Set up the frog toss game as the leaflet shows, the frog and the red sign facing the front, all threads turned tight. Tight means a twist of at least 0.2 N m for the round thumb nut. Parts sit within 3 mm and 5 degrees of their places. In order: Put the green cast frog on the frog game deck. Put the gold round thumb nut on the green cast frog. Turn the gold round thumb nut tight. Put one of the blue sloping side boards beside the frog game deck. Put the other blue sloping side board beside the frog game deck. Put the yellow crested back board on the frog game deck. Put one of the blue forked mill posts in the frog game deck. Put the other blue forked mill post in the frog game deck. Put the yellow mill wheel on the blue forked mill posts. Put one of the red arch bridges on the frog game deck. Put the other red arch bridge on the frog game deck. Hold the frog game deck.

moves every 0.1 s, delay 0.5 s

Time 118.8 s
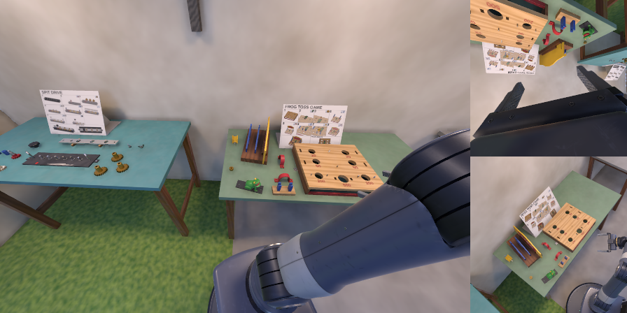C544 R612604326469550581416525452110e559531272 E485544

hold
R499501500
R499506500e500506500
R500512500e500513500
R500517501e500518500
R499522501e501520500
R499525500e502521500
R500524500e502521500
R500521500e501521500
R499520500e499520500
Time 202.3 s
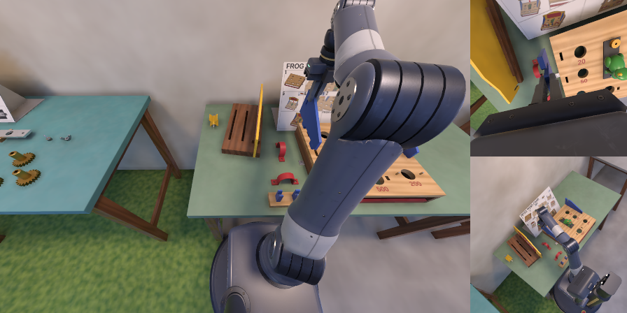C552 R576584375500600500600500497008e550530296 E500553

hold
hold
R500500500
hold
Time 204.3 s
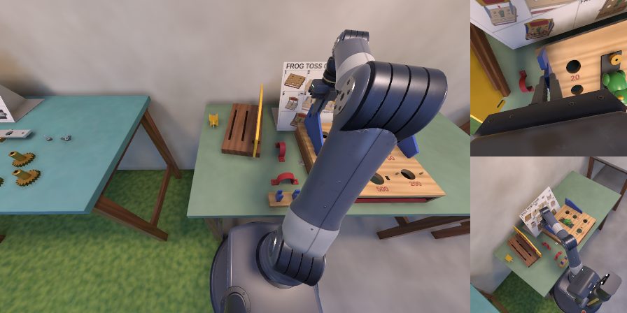C552 R584600378500600500600500499008e553533300 E500553

hold
hold
hold
hold
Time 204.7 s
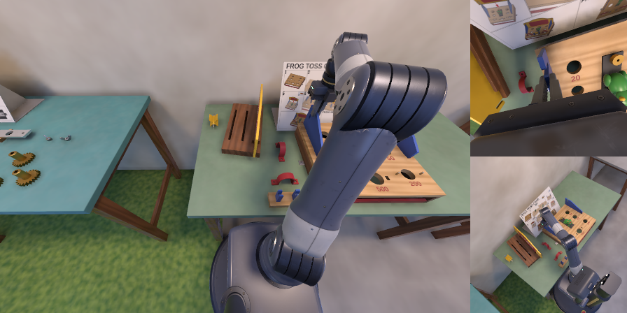C552 R584601378500600500600500499012e553533300 E500553

R500490500
R500481500
R497475500503501500500
R491472502508502499503
R479468506515504499500
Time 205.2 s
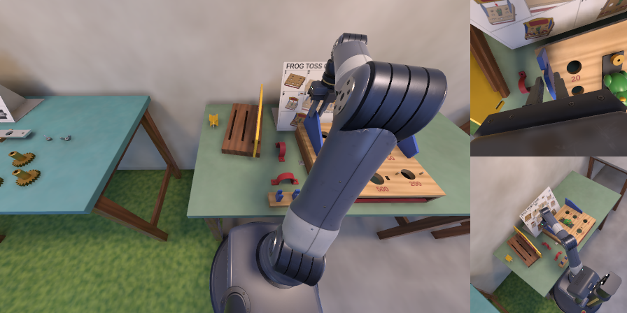C552 R584601378500600500600500499023e553533300 E500553

R466468509521505499504
R452474511522505499500
R444484512521505499500
R440496512519504499500
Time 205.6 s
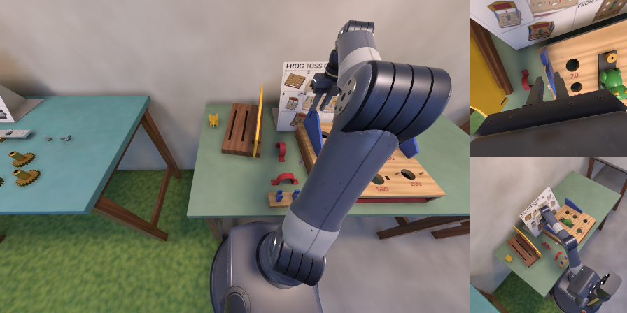C552 R582591379501600505600499497026e551531297 E500553

R440504511518503499503
R445510510515503499500
R450512508513503500500
R461511506509501500500
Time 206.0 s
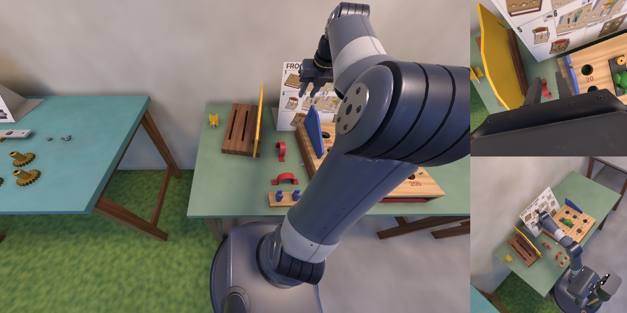C552 R563581384505593535599498489030e542525281 E500553

R472510505506500500500
R483508504
R492505502501500501500
hold
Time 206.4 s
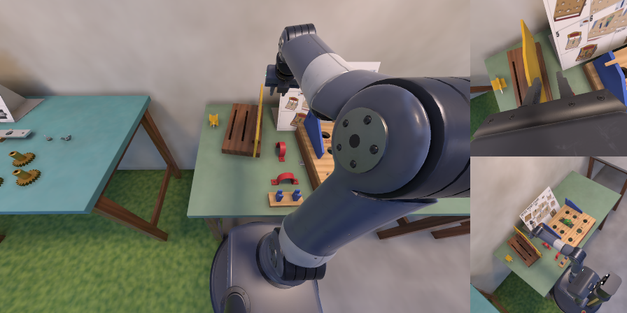C552 R539584389510582556599499484033e538524273 E500553

R500500500501500500500
hold
R500499500500500500500
hold
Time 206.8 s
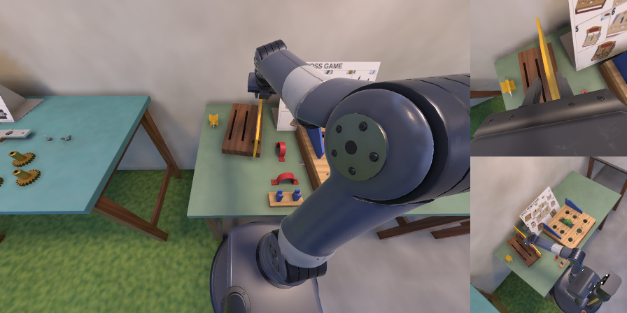C552 R530587391510579560599500484033e537524274 E500553

R501500499
R501500499
hold
hold
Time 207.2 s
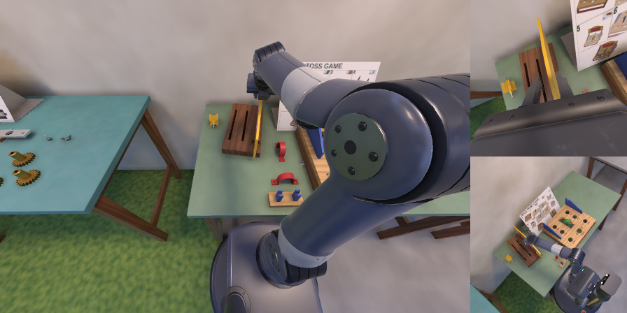C552 R530587391510579561599500483033e537524274 E500553

hold
R502505505
R503511511500501499500
R504519515
R504523516
R503521514
R502516510
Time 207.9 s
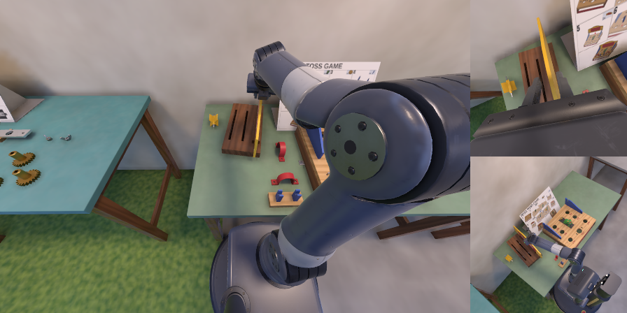C552 R530588392510579561599500484033e537524275 E500553

R502510506
R501506504
hold
hold
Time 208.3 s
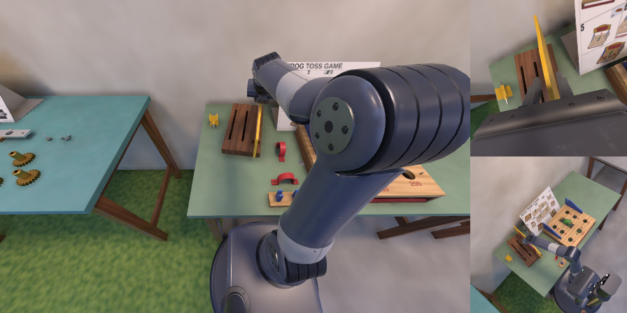C552 R532597399511579560598499483033e536526284 E500553

R501499499500500500467
hold
hold
hold
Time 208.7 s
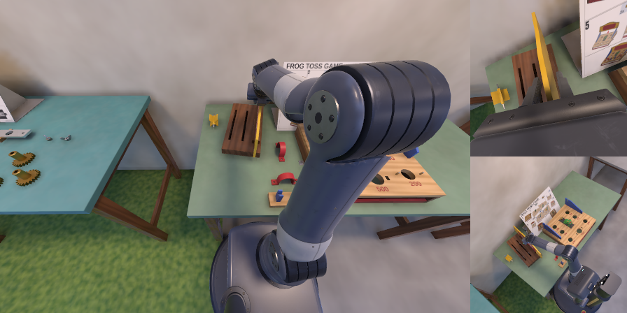C552 R532600401511579560598499483033e535526287 E500553

hold
hold
hold
hold
R500492500
